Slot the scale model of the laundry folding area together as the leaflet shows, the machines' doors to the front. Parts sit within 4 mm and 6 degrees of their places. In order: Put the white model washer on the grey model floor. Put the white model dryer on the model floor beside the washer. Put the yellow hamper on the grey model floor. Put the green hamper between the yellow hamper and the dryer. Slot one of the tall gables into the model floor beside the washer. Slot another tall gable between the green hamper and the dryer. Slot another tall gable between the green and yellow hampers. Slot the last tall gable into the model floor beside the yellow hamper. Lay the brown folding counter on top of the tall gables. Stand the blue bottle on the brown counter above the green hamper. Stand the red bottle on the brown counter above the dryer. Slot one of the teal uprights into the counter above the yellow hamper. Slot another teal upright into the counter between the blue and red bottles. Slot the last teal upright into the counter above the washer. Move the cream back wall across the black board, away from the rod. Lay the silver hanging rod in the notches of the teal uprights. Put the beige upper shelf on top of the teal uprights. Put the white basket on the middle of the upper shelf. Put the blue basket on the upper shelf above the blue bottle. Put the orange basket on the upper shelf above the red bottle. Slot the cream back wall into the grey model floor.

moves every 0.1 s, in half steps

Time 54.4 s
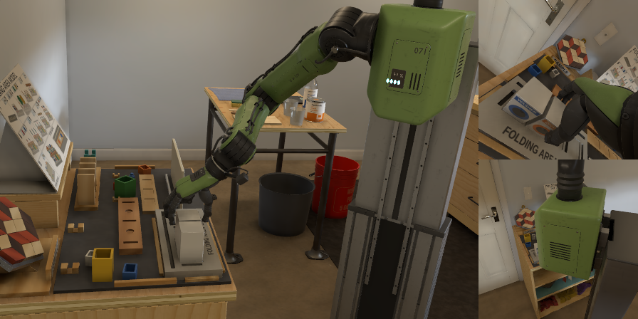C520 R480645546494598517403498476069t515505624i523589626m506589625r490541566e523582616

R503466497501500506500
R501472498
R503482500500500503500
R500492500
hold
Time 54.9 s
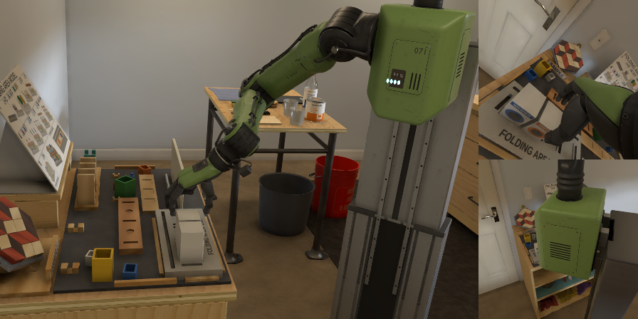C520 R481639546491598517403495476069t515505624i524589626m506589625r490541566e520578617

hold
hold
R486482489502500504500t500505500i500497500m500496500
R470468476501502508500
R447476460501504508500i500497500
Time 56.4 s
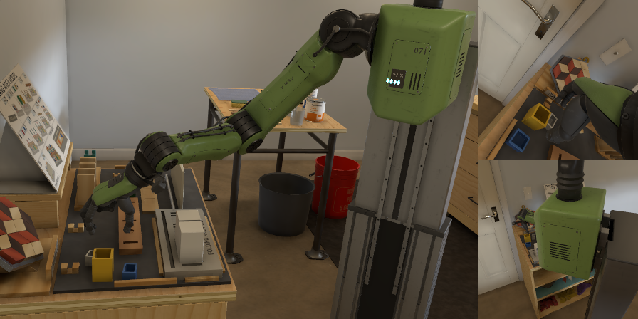C520 R437640512496598518401499484059t515510624i524584626m506584625r490540566e511594569

R475520483498500496500
R493514497
hold
hold
hold
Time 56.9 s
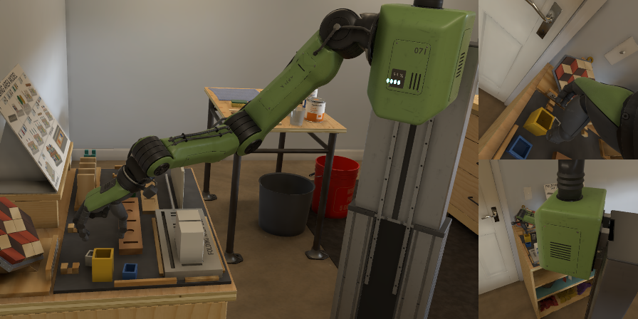C520 R436642511497598517401500484059t515510624i524584626m506584625r490540566e510593564

hold
hold
R499498502
hold
hold
R500500500
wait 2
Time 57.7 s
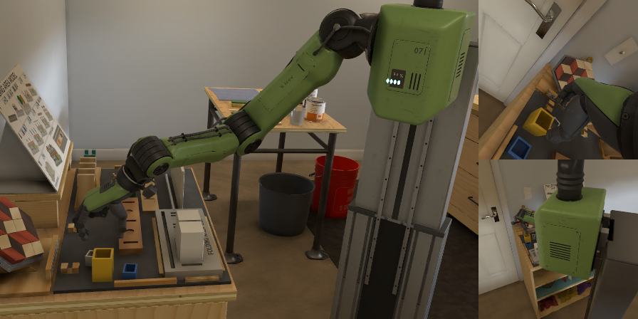C520 R435642511497598517401500484059t515510624i524584626m506584625r490540566e510593564

R500504500e500506500
R500518500e500518500
R500536500e500534500
R501548498e501544498
R501554498e501548498
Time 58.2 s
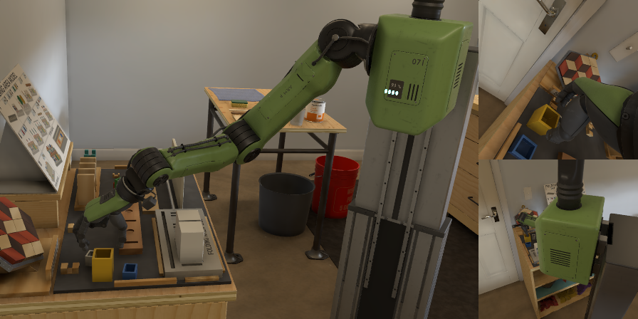C520 R435650512497598517401500484059t515510624i524584626m506584625r490540566e510599564

R501550498e501548498
R500540500e499546502
R500524500e499534502
hold
hold
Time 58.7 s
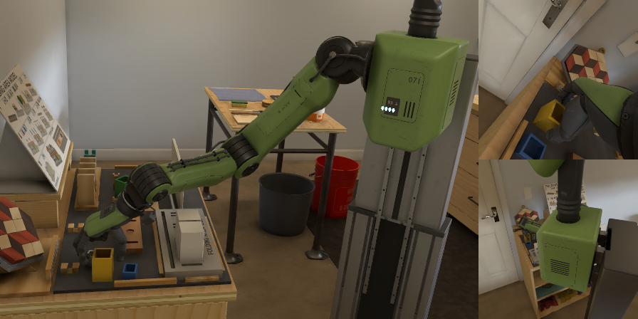C520 R435657511497598517401500484059t515510624i524584626m506584625r490540566e510608564

hold
hold
hold
Rt502510500i497489500m498490500
hold
hold
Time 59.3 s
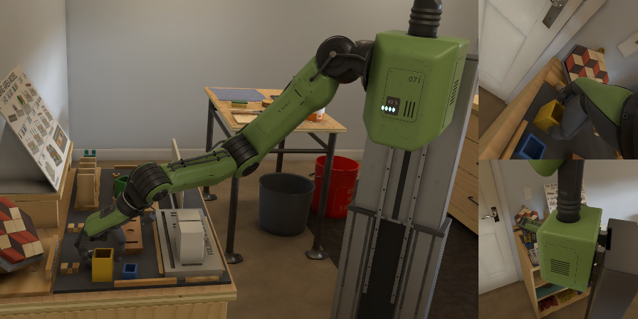C520 R435657512497598517401500484044t516517624i521576626m505576625r490540566e510608564

Ri500498500
Rt500504500i501498499
Rm499498500
Ri500497499m499497501
Ri500496500m499496501
Ri499496500
Rm500496499
hold
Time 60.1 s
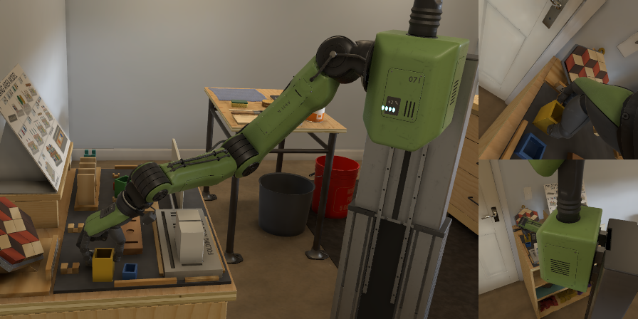C520 R435657512497598517401500484041t516518625i521573625m503573626r490540566e510608564

hold
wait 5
R500496500
R500484500e500484500
R500466500e500466500
R500452500e500454500
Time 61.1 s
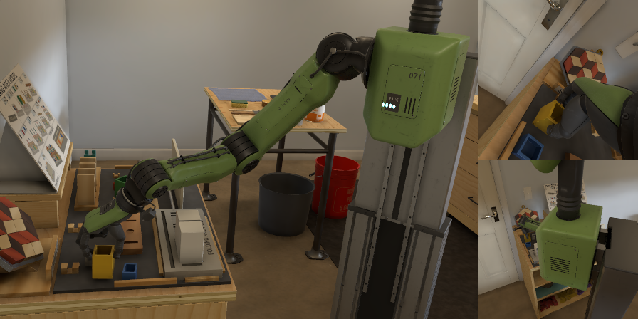C520 R435653511497598517401500484041t516517625i521573625m503573626r490540566e510605564

R502452501e500454500
R502460501e500458500
R500478500e500474500
hold
hold
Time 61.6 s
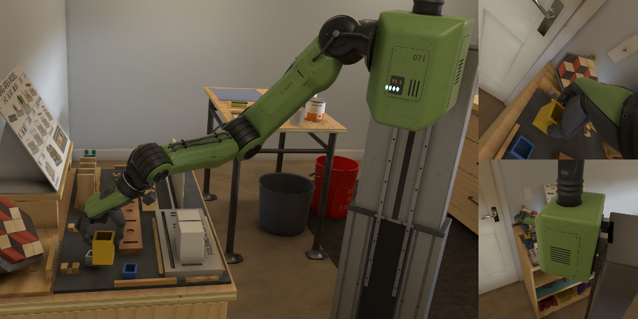C520 R435646512497598517401500484041t516517625i521573625m503573626r490540566e510597564

hold
hold
hold
B500500502
B500500509
B500500520
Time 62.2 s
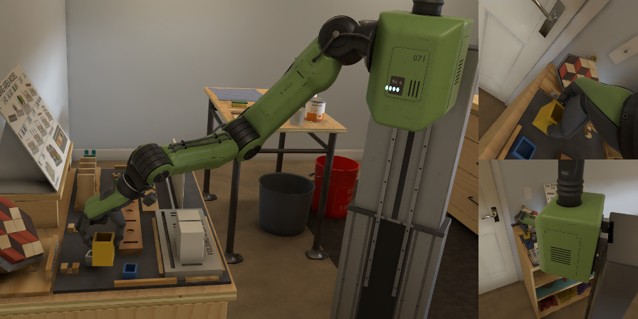C520 R436646510497598517401500483041t516517625i521573625m503573626r490540566e510597563

R501498498 B500500531
R503498497 B500500540
B500500549
B500500557
R501500498 B500500564
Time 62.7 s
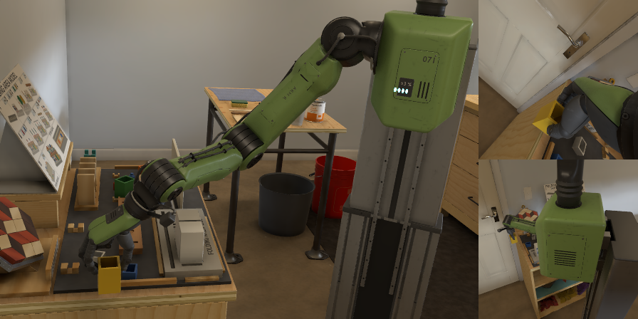C520 R447645481494598516406500467041t516517625i521573625m503573626r490540566e510597548

B500500571
B500500576
R501498498 B500500581
B500500583
B500500585
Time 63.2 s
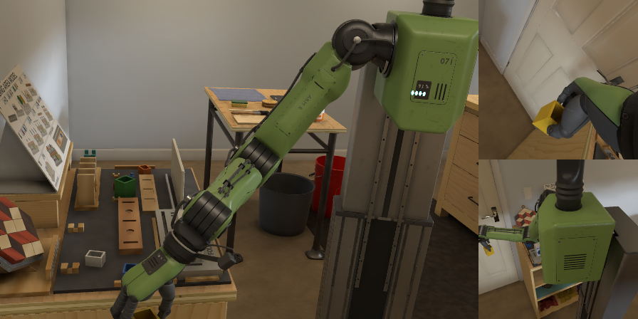C520 R471645443491598514417500444041t516517625i521573625m503573626r490540566e517597521

B500500586
B500500586
R503500500 B500500584
B500500581
B500500576
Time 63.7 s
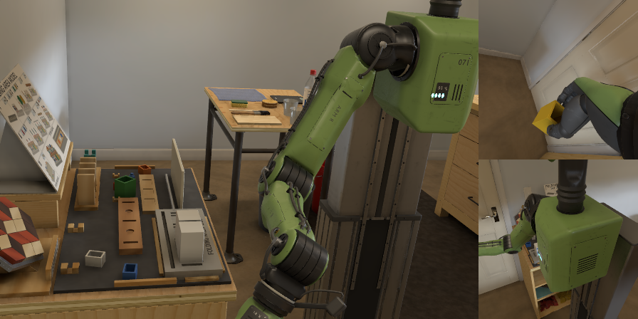C520 R517646404486598511439500420041t516517625i521573625m503573626r490540566e532597495

B500500571
B500500564
R499500502 B500500558
B500500549
B500500540
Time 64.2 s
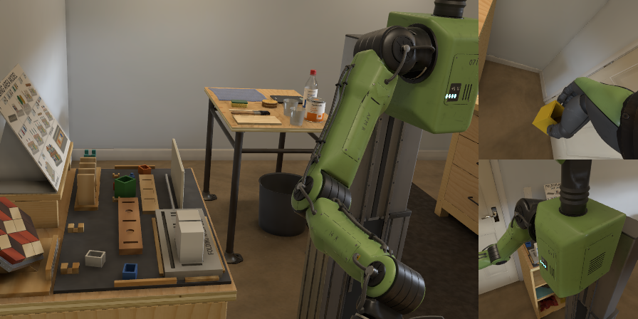C520 R551646388484598508457500410041t516517625i521573625m503573626r490540566e548597480

B500500530
R497498500 B500500520
B500500510
R497500500 B497500500
B489500491
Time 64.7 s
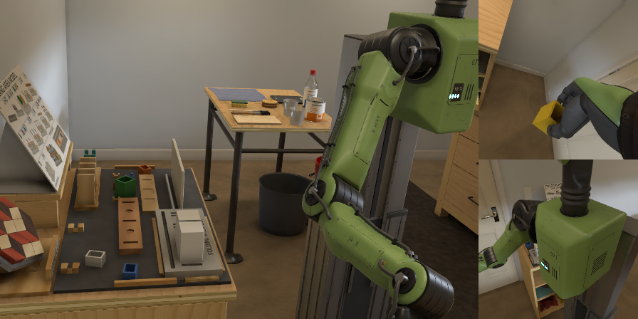C520 R559645385484598507462500408041t516517625i521573625m503573626r490540566e553597476

B478500482
B468501474
R495496509 B458501466
B449502459
B442502454
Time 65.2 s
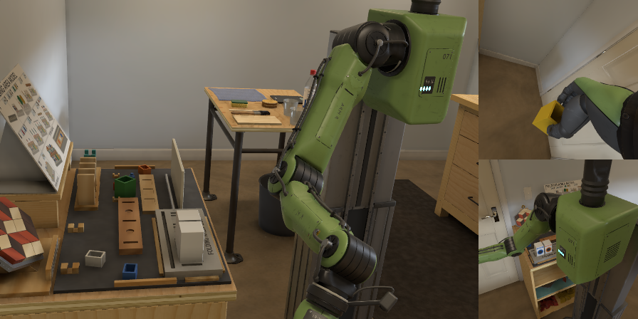C520 R530646411484598509451500413041t516517625i521573625m503573626r490540566e538597498

B437503449
R500496503 B432503447
B429504444
B427504443
R500498503 B428504444
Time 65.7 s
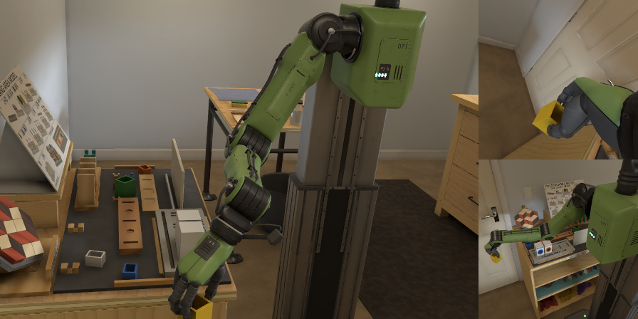C520 R489646463487598511435500424041t516517625i521573625m503573626r490540566e513597545

B430504447
B434503449
B440503453
B446502459
B454502464
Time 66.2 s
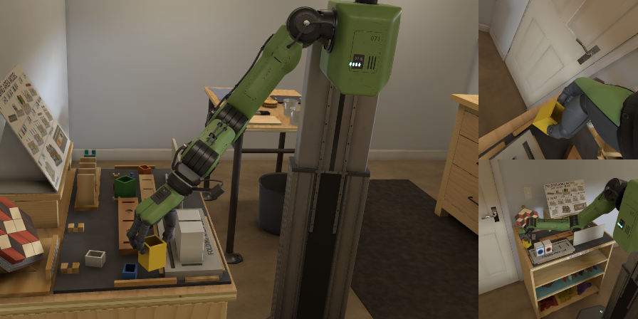C520 R464645510488598513424500435041t516517625i521573625m503573626r490540566e500597593

R503500497 B463501472
B473501479
B484501488
R501500493
R501502493
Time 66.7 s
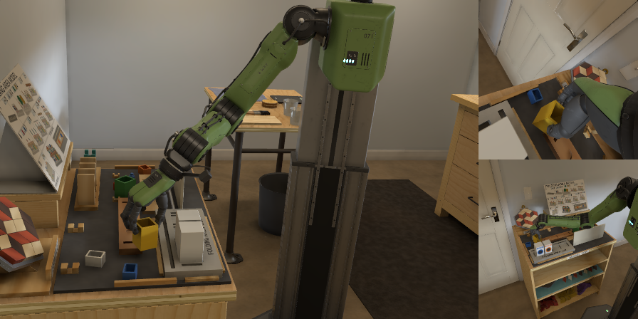C520 R456645530489599514420500440041t516517625i521573625m503573626r490540566e497597611

hold
hold
hold
hold
hold
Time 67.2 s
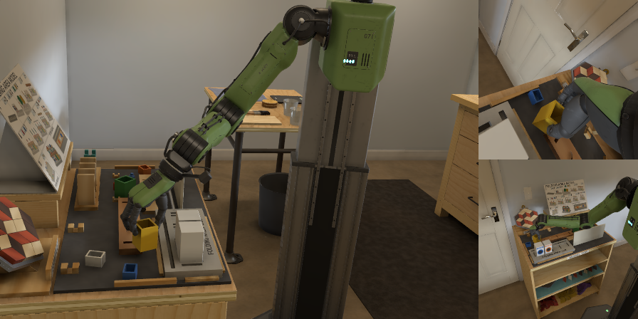C520 R456645530489598514420500440041t516517625i521573625m503573626r490540566e497597610

hold
hold
hold
R501500518498492506500 B500500500
R501502537494484513500
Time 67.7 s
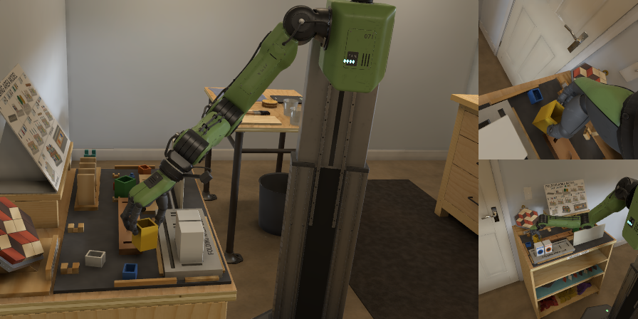C520 R456646532486598513422497437041t516517625i521573625m503573626r490540566e497597612

R503504557493474518500
R507500565493470518500
R513500570495468516500
R516500569496466515500
R519500569500464513500
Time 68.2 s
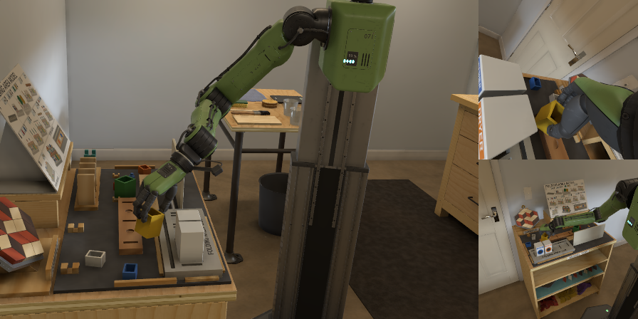C520 R457645548469595501444483419041t516517625i521573625m503573626r490540566e488594639

R520498570501464511500
R523496567504464508500
R523496564508464506500
R524496560512464504500
R525498556514464501500
